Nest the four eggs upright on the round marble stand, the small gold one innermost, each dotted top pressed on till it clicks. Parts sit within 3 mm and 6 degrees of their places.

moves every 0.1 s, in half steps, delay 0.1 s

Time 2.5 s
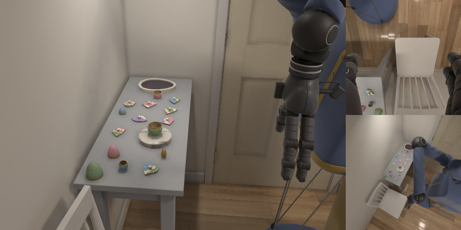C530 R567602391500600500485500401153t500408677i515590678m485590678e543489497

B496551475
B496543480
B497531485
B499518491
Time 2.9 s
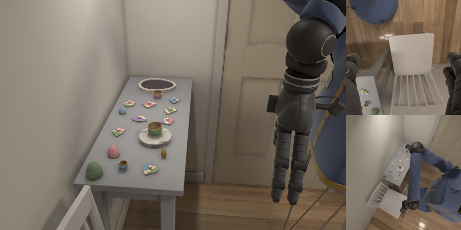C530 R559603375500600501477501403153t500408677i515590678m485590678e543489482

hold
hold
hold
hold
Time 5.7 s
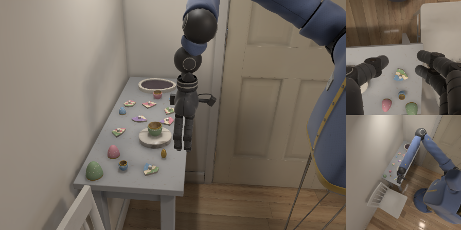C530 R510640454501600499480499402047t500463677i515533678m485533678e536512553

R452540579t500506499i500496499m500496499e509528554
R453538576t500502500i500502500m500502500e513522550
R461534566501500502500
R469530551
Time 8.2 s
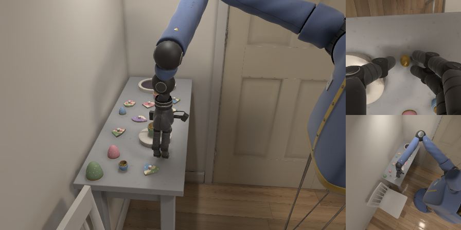C530 R495667477500600500481500402026t500475676i515524678m485524678e534530565

Rt500505500i500496500m500496500
Rt500506500i500494500m500494500
Rt500506500i500494500m500494500
Rt500505500i500495500m500495500
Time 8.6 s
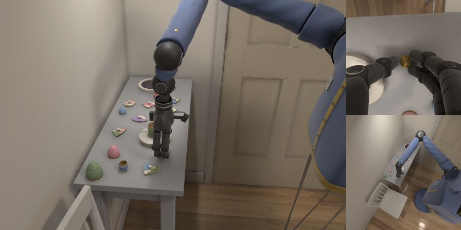C530 R495667477500600500481500402015t500481677i515518678m485518678e534530565

Rt500506500i500494500m500494500
Rt500506500i500494500m500494500
Rt500502499i500499499m500498499
Rt500504497i500497498m500497498
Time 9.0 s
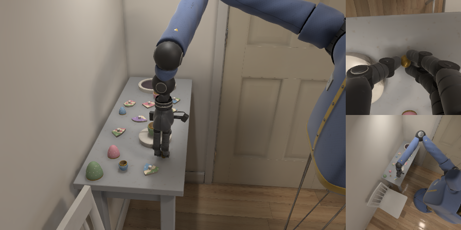C530 R495667477500600500481500402006t500485678i515514679m485514679e534530565

Rt500507496i500496497m500495497
Rt500506497
Rt500506498
Ri500496499
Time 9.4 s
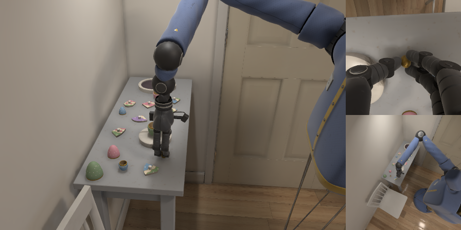C530 R495667477500600500481500402005t500486676i515513677m485514678e534530565

hold
hold
R501482498
R499464496
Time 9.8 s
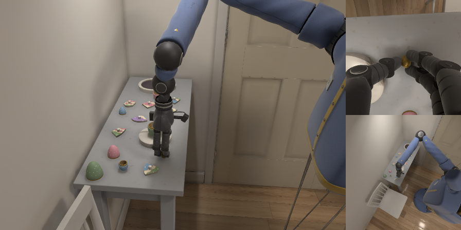C530 R495666477500600500481500402005t500486676i515514678m485514678e535529565

R482452487500498500500
R459446474500496500500e498470471
R436446465500494500500
R421452458500492500500i500497499
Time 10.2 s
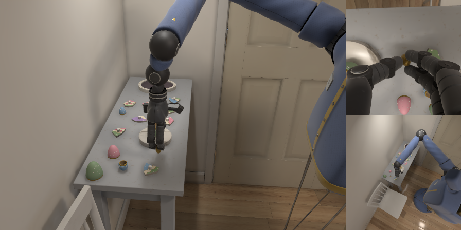C530 R486655472500600499484499401002t500488676i515512678m485512677e534523559

R416458456500492500500
R419464457501492502500e478488431
R428474461501494502500
R440480467501496502500
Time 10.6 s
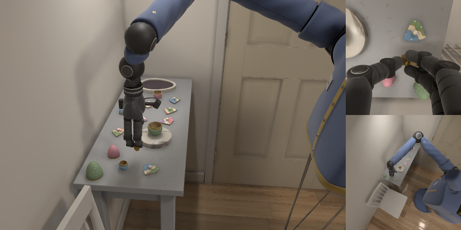C530 R468648463501600500490500401002t500488676i515512677m485512677e530520545

R458492477
R472500483501498502500
R489502491
R499500496
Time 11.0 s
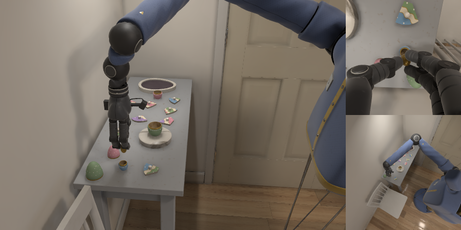C530 R461647460501600500491500400002t500488676i515512677m485512677e528521539

hold
hold
R499516498
R496534499
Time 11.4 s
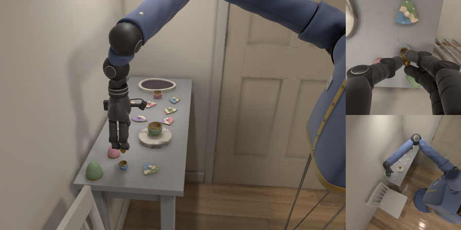C530 R461648460500600500491500400002t500488676i515512677m485512677e528521539

R496542499
R498542501e488528495
R500538500e490524495
R501530498
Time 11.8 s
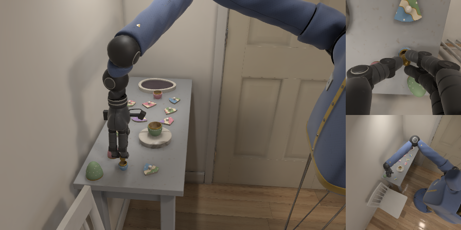C530 R460659460500600500491500400002t500488676i515512677m485512677e525528538

R501522498
R501516498
R501508498
R501504498
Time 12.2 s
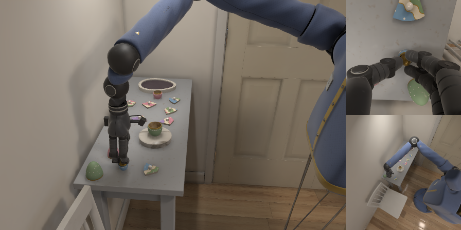C530 R460663460500600500491500400002t500488676i515512677m485512677e524531538

hold
hold
R502498499
R502496499t500497500i500504500m500503500
Rt500485501i500515501m500514501
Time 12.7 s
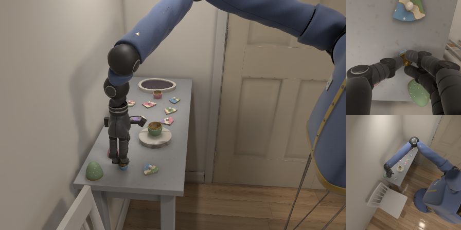C530 R460663460500600500491500400003t500488676i515513677m485513677e524531538

Rt500479501i500518501m500519501
Rt500480501i500519501m500519501
R501494498t500488500i500512500m500512500
R501482498
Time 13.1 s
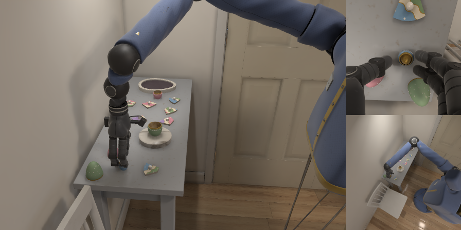C530 R460663460500600500491500400046t500465677i515533678m485533678e524531538

R501466502
R498452523
R496444549e522466531
R489454578e526470547
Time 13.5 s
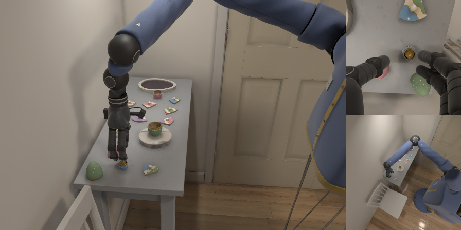C530 R459654466500600500491500400050t500463677i515535678m485535678e528525543

R486468596e525482557
R484484603e524494560
R485490604e523498556
R485494604e524500553
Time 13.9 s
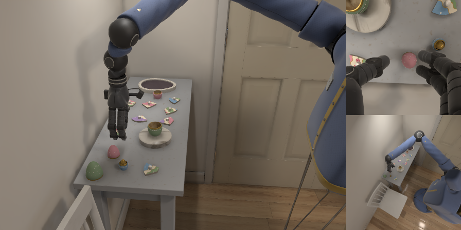C530 R456649488500600499492499400050t500463677i515535678m485535678e534521556

R485496604e523502550
R486498604e522504548
R485498604e522506546
R485498604e521508542
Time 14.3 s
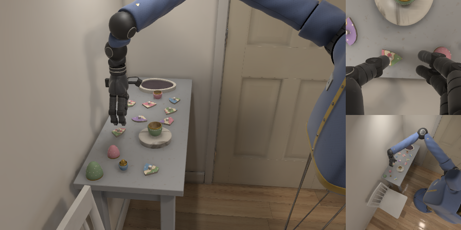C530 R453649509500600499491499400050t500463677i515535678m485535678e538521565

R485498604e519514542
R484498603e516532549
R485500604e516534547
R486506604e513528536
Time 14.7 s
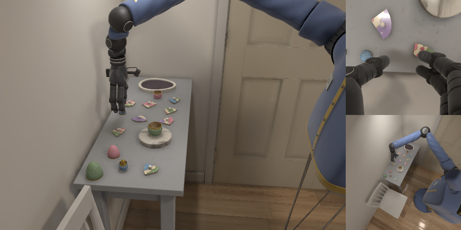C530 R448650536500600499491499400050t500463677i515535678m485535678e544525579

R487508598e512518526
R489514582e504526520
R490518567e501544525
R494524543e497546520
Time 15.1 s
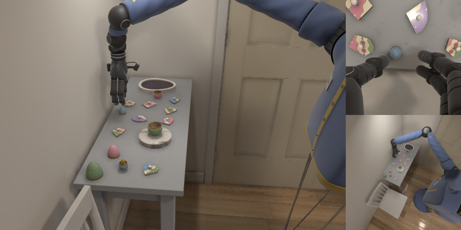C530 R445653556500600500491500400050t500463677i515535678m485535678e547531585

R498524521e494534508
R500512506e493516498
hold
hold
